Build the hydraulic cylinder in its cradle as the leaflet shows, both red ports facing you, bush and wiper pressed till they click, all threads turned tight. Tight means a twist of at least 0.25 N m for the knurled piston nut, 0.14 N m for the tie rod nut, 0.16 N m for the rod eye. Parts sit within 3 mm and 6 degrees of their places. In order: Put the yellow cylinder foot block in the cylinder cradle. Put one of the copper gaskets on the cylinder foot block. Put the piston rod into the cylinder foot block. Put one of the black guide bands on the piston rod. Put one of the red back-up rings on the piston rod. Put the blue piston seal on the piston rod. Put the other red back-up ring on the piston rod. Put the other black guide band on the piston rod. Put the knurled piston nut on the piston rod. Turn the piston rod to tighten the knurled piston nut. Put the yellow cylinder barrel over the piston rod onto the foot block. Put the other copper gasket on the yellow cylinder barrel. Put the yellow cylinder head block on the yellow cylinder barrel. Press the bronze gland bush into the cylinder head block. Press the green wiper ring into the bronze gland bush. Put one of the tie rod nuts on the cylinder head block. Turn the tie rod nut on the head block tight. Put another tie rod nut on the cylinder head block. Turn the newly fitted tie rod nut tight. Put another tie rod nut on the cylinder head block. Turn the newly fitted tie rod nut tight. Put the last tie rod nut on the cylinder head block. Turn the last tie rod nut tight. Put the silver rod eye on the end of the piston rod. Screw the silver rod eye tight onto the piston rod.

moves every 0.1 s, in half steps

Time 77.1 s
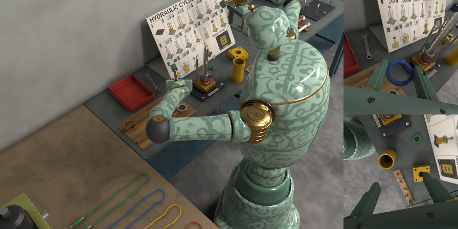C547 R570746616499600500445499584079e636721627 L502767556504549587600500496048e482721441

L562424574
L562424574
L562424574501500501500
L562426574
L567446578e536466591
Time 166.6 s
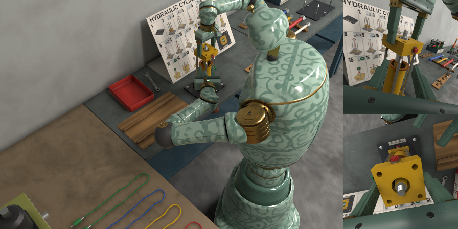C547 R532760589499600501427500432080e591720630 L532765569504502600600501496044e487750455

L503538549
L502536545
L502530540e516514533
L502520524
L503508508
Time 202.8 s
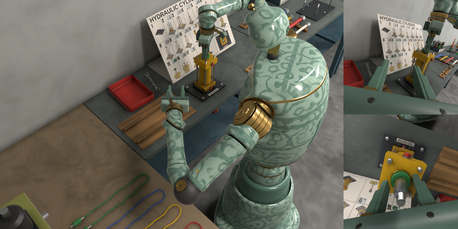C547 R532765589500600501470501405044e591719632 L496757529506503600600501494044e503759402

R504436498
R507408501
R530418514500490500500
R571458535500474500500
R597500551500452500474
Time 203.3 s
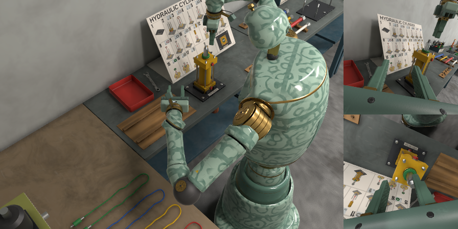C547 R542748595499600501483501401044e599711632 L496757529506503600600501494044e504759402

R600530554500432500500
R591554549501420499500
R580574541501416499500
R572584537501418499500
R569588537501420499500
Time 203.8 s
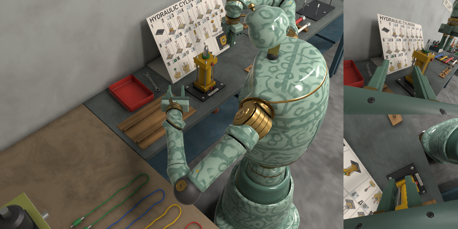C547 R565766607499600501555501416018e630722631 L496757529506503600600501494044e504759402

R569588537500420500500
R569588537500420500500
R568586535501422499500e583522457
R567586537501422499500e575514454
R565584538500422500500e563504455
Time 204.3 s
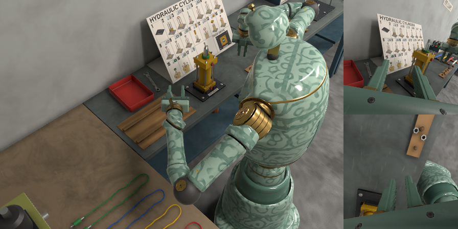C547 R583790617500600500597500476018e654729620 L496757529506503600600501494044e503758402

R567582537501422501500e553496457
R558572532503434500500e537494469
R540552521501452499500
R523530513501470499500
hold
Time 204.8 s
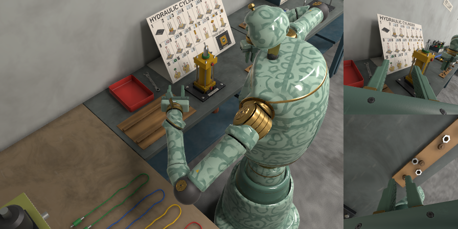C547 R595805624500600500597500522018e663727613 L496757529506503600600501494044e504759402

R503500500
hold
hold
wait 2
R497498500
hold
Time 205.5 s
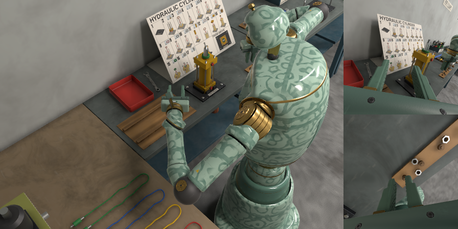C547 R595805623500600501598500522018e663727613 L496757529506503600600501494044e504759402

hold
hold
R511500500500520500500
R524502500501544501500e522510476
R534502501501562501500e531514466
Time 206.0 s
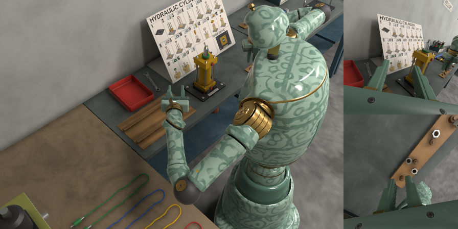C547 R598805624500600501600500500018e665728610 L496757529506503600600501494044e503759402

R540502501501572501500e534516460
R534502501504564501500
R524502500503548500500
R513502501500524500500
R506500500500508500500
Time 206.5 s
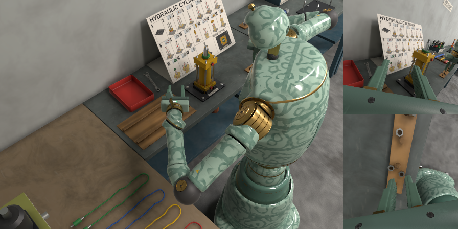C547 R604806624500600503591501458018e671730603 L496757529506503600600501494044e503759402

hold
R500500500
R500504500
R500524500497500500500
R501544499497502500500e493518507
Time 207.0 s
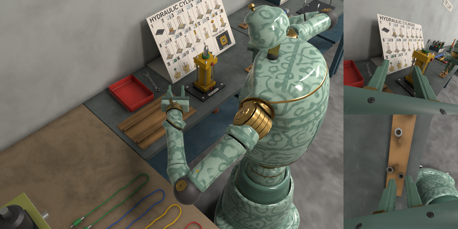C547 R605810624500600502590501457018e671730603 L496757529506503600600501494044e503759402

R500544500
R500530500
R501514499
hold
hold
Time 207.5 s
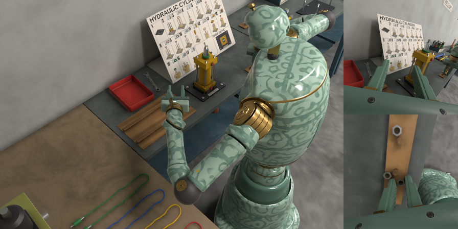C547 R605815624500600502590501457018e670733605 L496757529506503600600501494044e504759402

R500500500500500500482
hold
hold
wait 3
R500476500
R496450499
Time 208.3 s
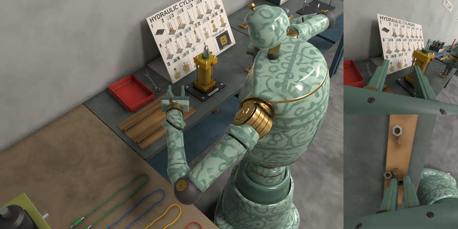C547 R605813624500600502590501457012e670732604 L496757529506503600600501494044e504759402

R474426490500494500500e495488506
R453412484500484500500e481486523
R437406480499472499500e468486541
R433406479499460499500e457486550
R431406477500454500500e441486555
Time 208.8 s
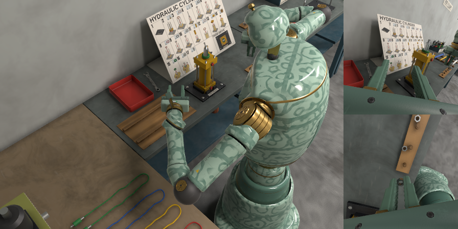C547 R592790620500600502597501475012e664728611 L496757529506503600600501494044e503759402

R430406476500454500500e434488556
R428408475499454499500
R427412470499452499500
R419424461500450500500
R414438448499448501500
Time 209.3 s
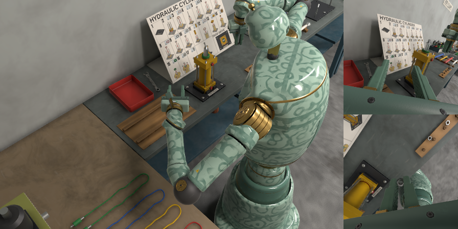C547 R572767613500600502598500519012e642724627 L496757529506503600600501494044e504759402

R411458437497448500500
R409476430500450500500
R412490427500454500500
R416496428499458501500e376482505
R435498443499466501500
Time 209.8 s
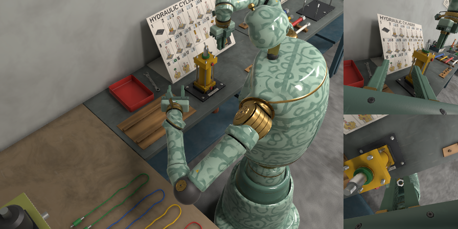C547 R548761594500600502580499560012e607719634 L496757529506503600600501494044e504758402

R459498462499478501500
R481500480499488501500
hold
R500500500
hold
R500500500500498500500
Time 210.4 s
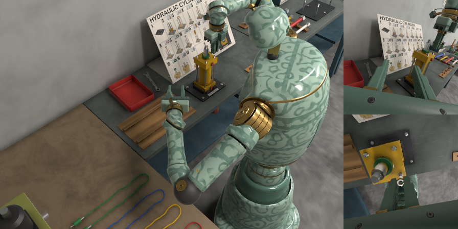C547 R543761589499600501573500568012e599718633 L496757529506503600600501494044e504759402

R500504500500480500500
R500510500500462500500
R500516500500448500500
R501518501500444500500
R501516501500462500500
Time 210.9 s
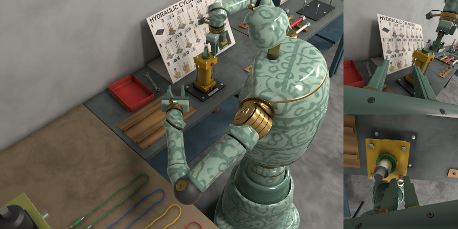C547 R542764589499600501544500590012e600719633 L496757529506503600600501494044e504759402

R500514500501484501500
R500514500501494501500
R500514500
R500508500
hold
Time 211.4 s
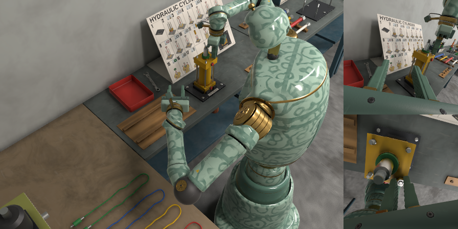C547 R543767589499600501537500593012e600720633 L496757529506503600600501494044e504759402

hold
R499502501500548500500
R499502501499594501500
R499502501499610501500
R499502501500612500500
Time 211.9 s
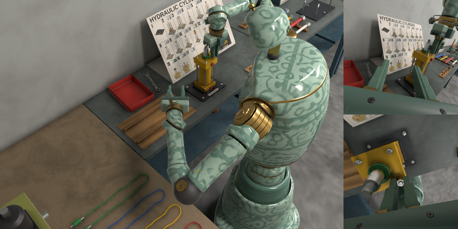C547 R543767589499600501586500552012e599722633 L496757529506503600600501494044e504759402

R499502501500614500500
R499502501499612501500
R499502501499612501500
R499502501500614500500
R499502501500614500500
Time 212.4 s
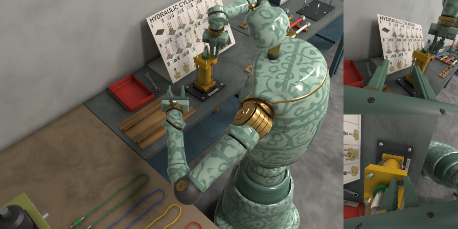C547 R543767589500600501587500451012e598725633 L496757529506503600600501494044e504759402

R499502501500612500500
R499502501500612500500
R500502503500612500500
R500502503500614500500
R499502501500614500500
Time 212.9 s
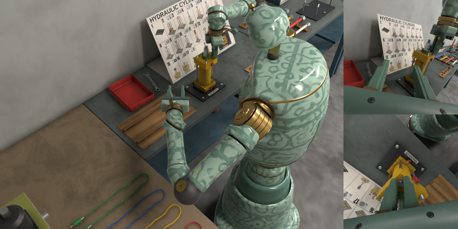C547 R543767589500600500502500400012e597730633 L496757529506503600600501494044e504759402

R499502501500614500500
R500502503500612500500
R500502503500612500500
R500502503500614500500e497512497
R500502503500614500500e500504500
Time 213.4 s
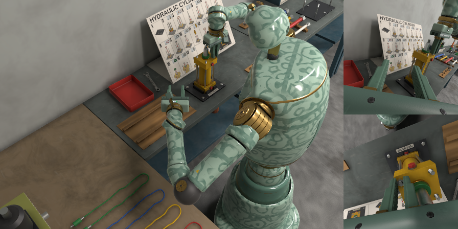C547 R543767589500600499414499449012e597735632 L496757529506503600600501494044e504759402

R500502503500612500500e503502500
R500502503500612500500
R500502503500614500500e499502499
R500502503500614500500e501496501
R500502503500612500500e504498501
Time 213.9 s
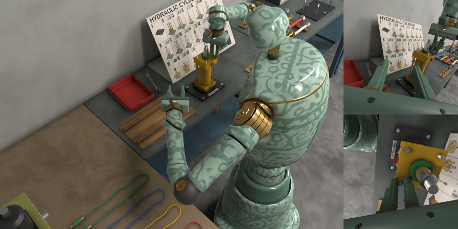C547 R542767589499600500413499549012e597735632 L496757529506503600600501494044e503759402

R500502503500612500500e499500499
R500502503500606500500
R500502503500566500500
R500502503500524500510
R500502503500506500505
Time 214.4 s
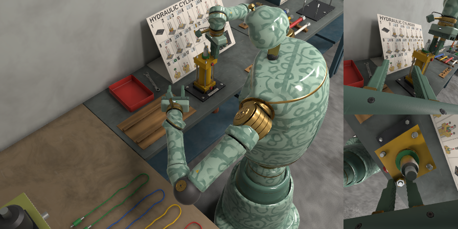C547 R542768589499600500456499590022e596736632 L496757529506503600600501494044e503758402

hold
hold
R501498499500492500500
R501498499500454500500
R500498500501416499500
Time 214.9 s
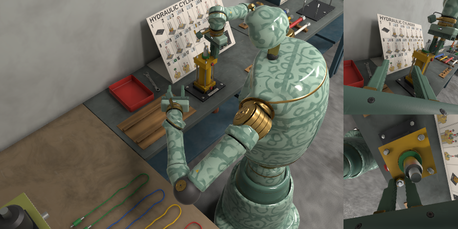C547 R542768589499600500437499577017e597736632 L496757529506503600600501494044e503758402

R500498500501398499500
R500498500500394500500
R500500500500394500500
R500500500501394501500
R501498499501394501500
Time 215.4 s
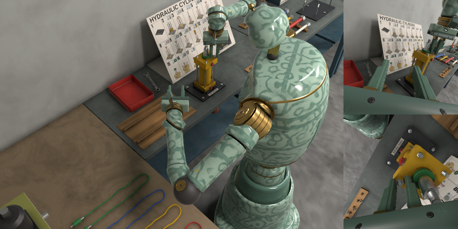C547 R542768589499600501401499489017e598730633 L496757529506503600600501494044e503758402

R501498499500394500500
R500498500500394500500
R500500500500392500500
R501500499500394500500
R501498499500394500500
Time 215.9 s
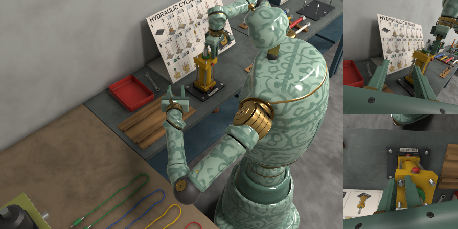C547 R542768589500600501457500410017e598725633 L496757529506503600600501494044e503758402

R500498500500394500500
R501500501500394500500
R500500500500394500500
R501498499500394500500
R500498500499394501500
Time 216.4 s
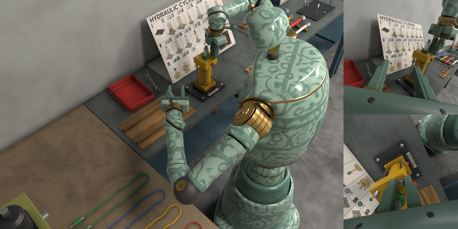C547 R542768589500600501553501415017e599722633 L496757529506503600600501494044e503758402

R503500500500394500500
R501500499500394500500
R500498500500394500500
R500498500500392500500
R500498500500394500500
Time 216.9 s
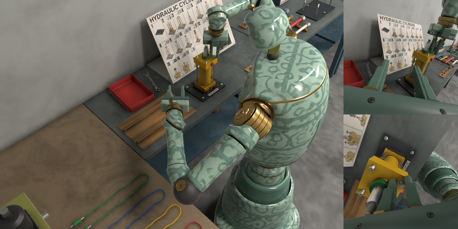C547 R542767589500600500600500500017e600719633 L496757529506503600600501494044e503758402

R501500499500394500500
R501500499500394500500
R501500499500394500500
R500498500500400500500e501484499
R500498500500438500500
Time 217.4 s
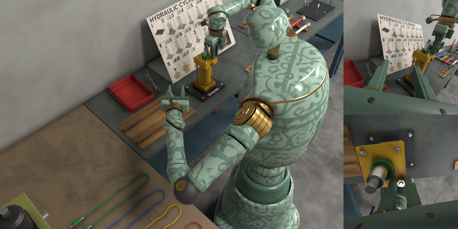C547 R542767589500600500559500581017e600716633 L496757529506503600600501494044e503758402

R500498500500478500500
hold
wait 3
R503500500
hold
hold
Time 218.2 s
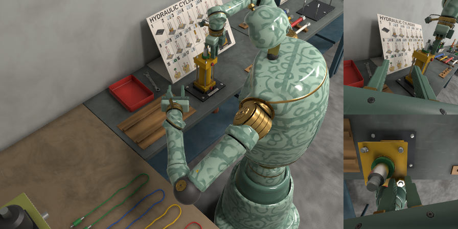C547 R543768589500600500556500583017e600715633 L496757529506503600600501494044e503758402

R501500499
hold
hold
R501498499500500500483
hold
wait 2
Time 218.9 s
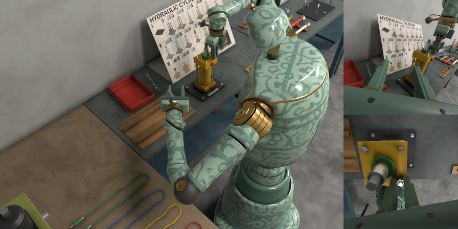C547 R543768589500600500556500583012e600715633 L496757529506503600600501494044e503758402

R500498500500508500500
R500500500500548500500
R500500500500592500500
R500500500500612500500
R501500501500614500500
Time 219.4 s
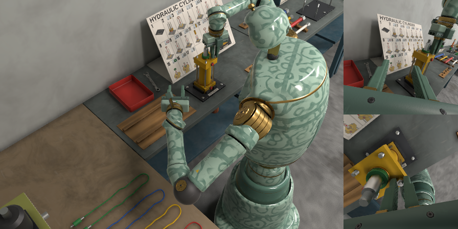C547 R543768589500600500596500529012e600717633 L496757529506503600600501494044e503758402

R501500501500614500500
R501500501500616500500
R501500501500616500500
R501498501500616500500
R501498501500616500500
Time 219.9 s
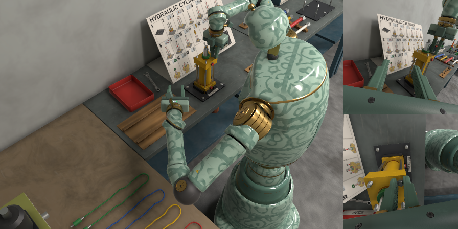C547 R543768589499600500570500429012e600721633 L496757529506503600600501494044e503758402

R501500501500616500500
R501500501500614500500
R501500501500614500500
R501500501501616499500e499506501
R501500501500616500500
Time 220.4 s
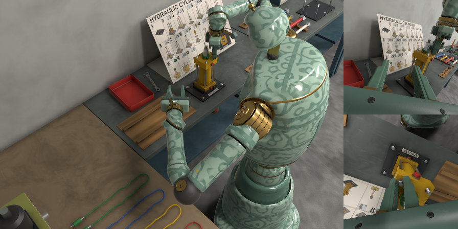C547 R543768589499600500469500405012e599724633 L496757529506503600600501494044e503758402

R501500501500616500500
R501500501499616499500
R501500501499614499500
R501500501500614500500
R501500501500616500500
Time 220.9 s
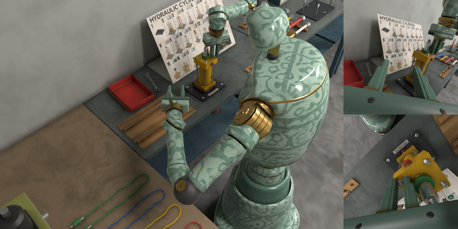C547 R543768589499600500401499484012e599728633 L496757529506503600600501494044e503759402

R501500501500616500500
R501500501500616500500
R501500501499614499500
R501500501499614499500
R501500501500608500500
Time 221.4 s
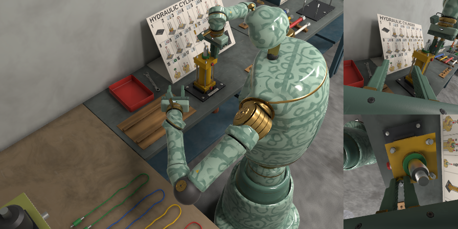C547 R543768589499600500439499579012e597734633 L496757529506503600600501494044e503759402

R501500501500568500500
R501498501500524500510
R501498501500504500505
hold
hold
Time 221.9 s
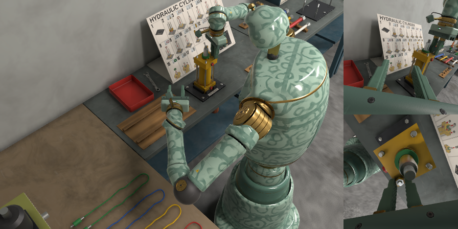C547 R543768589499600500457499590017e597735632 L496757529506503600600501494044e503759402

R501500499500490500500
R501500499500450500500
R500500500500408500500
R500498500500388500500
R501498499501384501500
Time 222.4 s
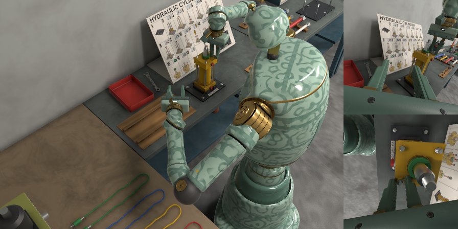C547 R543768589499600500409499542017e598732633 L496757529506503600600501494044e504759402

R500500500501384501500
R500500500500386500500
R500498500500386500500
R500498500501386501500
R501498499501384501500
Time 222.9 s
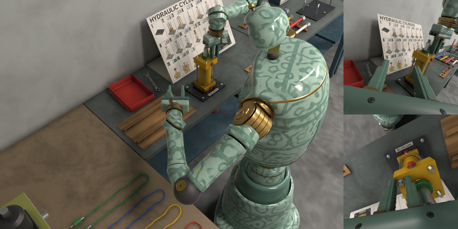C547 R543768589499600501421500439017e599727633 L496757529506503600600501494044e504759402

R501498499500384500500
R500500500500384500500
R500500500500386500500
R501498499500386500500
R501498499500386500500
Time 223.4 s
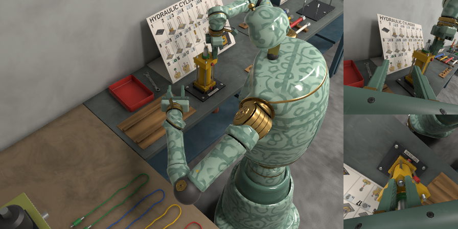C547 R543768589500600500517500402017e599723633 L496757529506503600600501494044e503759402

R500500500500384500500
R500500500500384500500
R500498500500384500500
R503498500500384500500
R501498499500384500500
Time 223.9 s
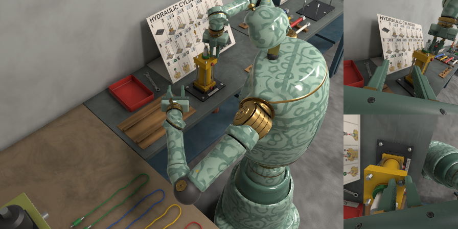C547 R543768589500600501596500470017e600720633 L496757529506503600600501494044e503759402

R501500499500386500500
R500500500499386501500
R500498500499384501500
R500498500500384500500
R500500500501392501500
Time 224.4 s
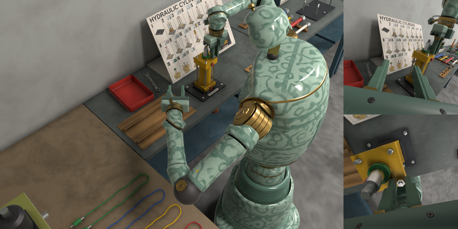C547 R542768589499600500571500570017e601717633 L496757529506503600600501494044e503759402

R501500499500434500500
R501498499500476500500
hold
hold
R500500500500502500483
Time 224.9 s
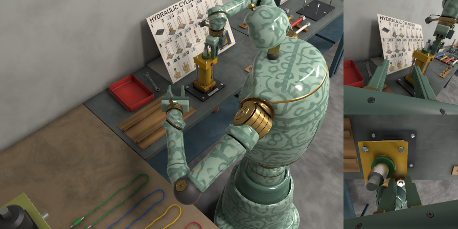C547 R543768589499600500556500583014e601716633 L496757529506503600600501494044e503759402

hold
hold
hold
R500500500500508500500
R500500500500548500500e500498500
R500500500500592500500
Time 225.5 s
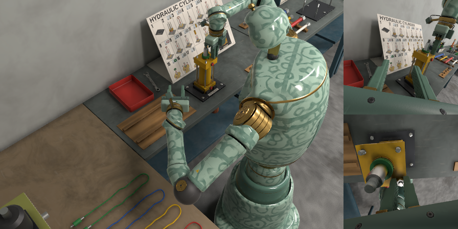C547 R543768589499600500568500573012e601716633 L496757529506503600600501494044e503759402

R500500500500610500500
R500500500500614500500
R500500500500616500500
R500500500500616500500
R500500500500616500500
